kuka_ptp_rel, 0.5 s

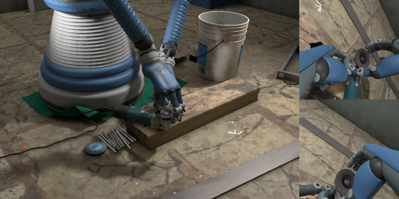R joints 66 -5 35 61 32 45 -52, 643 11 188, 0 0 -100, 100 -5 0, 119, tips 26 2 198, 42 147 200, 11 147 200, -18 65 99. L joints 28 28 88 63 -94 12 82, 523 26 174, 14 -96 -26, -68 -29 68, 0, tips 55 -124 151, 50 -174 194, 10 -65 103, -18 -60 95. Torso joints 21. Camera 1627 -858 976, -68 54 -49, 61 79 1

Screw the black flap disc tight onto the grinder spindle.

R: PTP_REL {A1 1.77, A2 5.00, A3 -2.02, A4 0.70, A5 -22.80, A6 -19.48, A7 -5.18}
R: GRIP(120.3)
R: SET_ring({ring_x 0.1, ring_y -0.5, ring_z 3.7})
L: PTP_REL {A1 0.08, A2 -0.06, A3 -0.19, A4 -0.13, A5 -0.20, A6 0.11, A7 0.34}
L: SET_index({index_x 0.0, index_y -1.5, index_z -0.7})
